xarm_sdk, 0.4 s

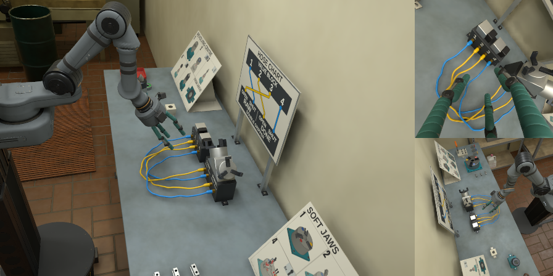R 593 -53 140, 56 -1 -83, 83 -1 56, 71. Base. Camera 325 -1077 1025, 29 72 -63, 95 -29 11
arm.set_servo_cartesian([593.0, -52.7, 139.8, 146.2, 0.3, 89.4])
arm.set_gripper_position(469)
base.move(0.0, 0.0, 0.0)

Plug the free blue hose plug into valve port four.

arm.set_servo_cartesian([563.9, -51.7, 168.5, 144.8, 0.3, 89.5])
arm.set_gripper_position(510)
base.move(0.0, -0.1, 0.0)
